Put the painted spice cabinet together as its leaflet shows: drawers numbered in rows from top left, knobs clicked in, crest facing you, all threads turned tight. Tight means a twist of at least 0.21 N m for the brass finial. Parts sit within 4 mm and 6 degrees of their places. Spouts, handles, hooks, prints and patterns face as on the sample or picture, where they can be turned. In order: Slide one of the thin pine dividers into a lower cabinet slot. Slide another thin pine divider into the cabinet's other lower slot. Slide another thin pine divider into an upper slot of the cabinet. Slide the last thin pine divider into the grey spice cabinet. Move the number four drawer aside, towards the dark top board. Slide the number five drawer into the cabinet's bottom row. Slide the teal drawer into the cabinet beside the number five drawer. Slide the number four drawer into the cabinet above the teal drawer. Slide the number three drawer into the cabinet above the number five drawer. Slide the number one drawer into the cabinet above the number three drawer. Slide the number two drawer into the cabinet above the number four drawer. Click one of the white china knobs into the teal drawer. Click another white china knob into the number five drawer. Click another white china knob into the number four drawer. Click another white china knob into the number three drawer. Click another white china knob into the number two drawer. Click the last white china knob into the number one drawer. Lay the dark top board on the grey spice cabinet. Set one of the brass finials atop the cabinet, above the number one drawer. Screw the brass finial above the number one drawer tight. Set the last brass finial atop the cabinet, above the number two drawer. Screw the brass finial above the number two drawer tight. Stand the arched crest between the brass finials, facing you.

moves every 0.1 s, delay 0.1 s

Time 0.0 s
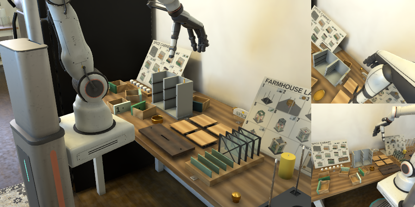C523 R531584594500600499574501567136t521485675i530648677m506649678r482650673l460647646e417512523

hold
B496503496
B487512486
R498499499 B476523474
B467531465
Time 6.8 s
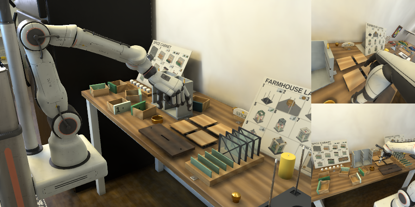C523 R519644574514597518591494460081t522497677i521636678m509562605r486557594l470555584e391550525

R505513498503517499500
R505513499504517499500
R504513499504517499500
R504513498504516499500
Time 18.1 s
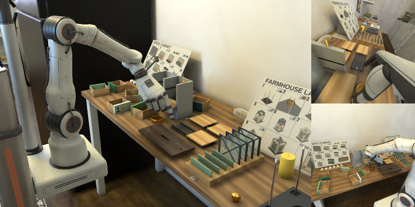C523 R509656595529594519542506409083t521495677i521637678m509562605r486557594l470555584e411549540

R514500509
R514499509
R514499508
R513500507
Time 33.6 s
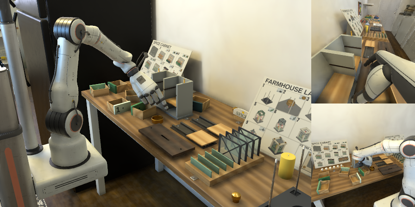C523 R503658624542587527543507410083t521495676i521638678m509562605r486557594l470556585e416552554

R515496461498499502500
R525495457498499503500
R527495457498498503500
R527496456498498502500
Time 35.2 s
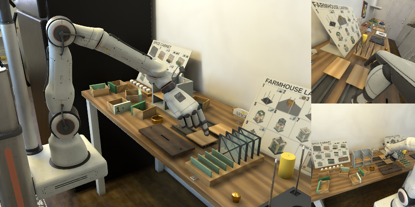C523 R541657549528594520554502416084t521495676i521639678m509562605r486557594l470556585e413549535

R505500490
hold
hold
R500507502
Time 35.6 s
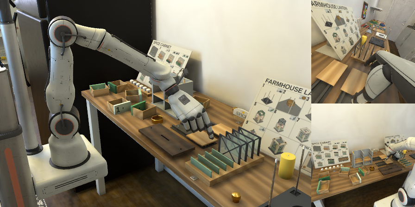C523 R543657544528594519554500416084t521495676i521639678m509562605r486557594l470556585e415549535

R501515503500501500500
R501516502
R501513501
R501511501
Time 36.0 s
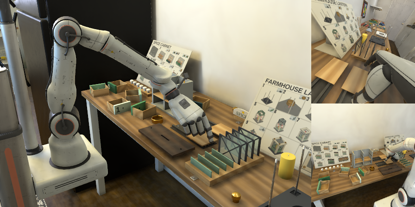C523 R544662545529594519554500416084t521495676i521639678m509562605r486557594l470556585e418550536

R501510501
R501509501
R501509501
hold
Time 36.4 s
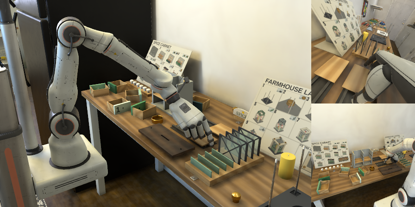C523 R545667546529594519554500416084t521495676i521639678m509562605r486557594l470556585e421550537

R500501500
hold
hold
Rt500506500i500494500
Rt500512500i500489500
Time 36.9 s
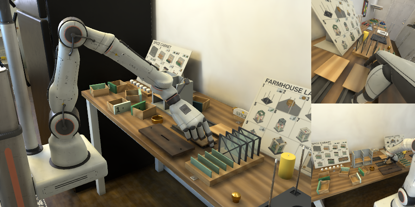C523 R545668546529594519554500416084t521495676i521638678m509562605r486557594l470556585e423551537

Rt500508500i500493500
Rt500505501i500495501m500500499r500500499l500500499
Rt501511501i501488501m500500496r500500496l500500496
Rt501519501i501481501m500499495l501500496
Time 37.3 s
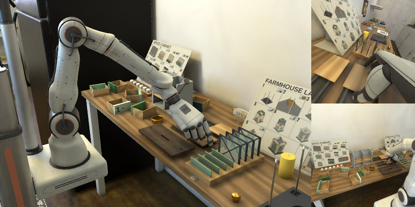C523 R545668546529594519554500416072t521503677i521631678m509562605r486557594l470556585e423551537

Rm500500495r500500496l501501496
Rt500520500i501482501m500500495r500500496l501501496
Rm500500496r500500496
Rm500500496r500501496l500501497
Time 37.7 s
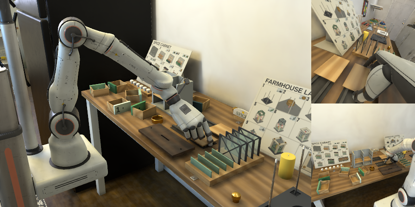C523 R545668546529594519554500416070t521505677i521629678m509562598r486557587l470557579e422551537

Rt501518500i501481500m500500496r500501496l500501497
R499493500m500500496r500501496l500501497
R499482500m500500496r499501496l500501497
R495474505
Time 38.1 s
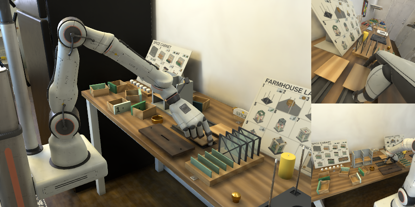C523 R545668546529594519553500415070t521504677i522629678m509562593r486557583l470558575e422550537

R485475515500501500500m500502498r499502498l500501498
R476478525
R471483532
R468486535500501501500m500501499r500502499
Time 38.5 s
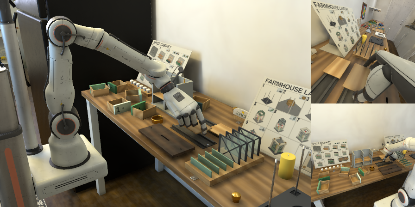C523 R537656554530594518552500415071t521504677i522629678m509564590r486559580l469559573e413549535

R467487537500501501500
R468487538
R469488538501500501500
R469488540501501501500
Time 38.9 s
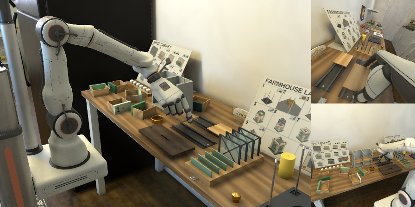C523 R524650570531594517551499414071t521504677i522629678m509564589r486561579l469559572e406549533

R471489539
R471489541501501502500
R472489540
R472489540
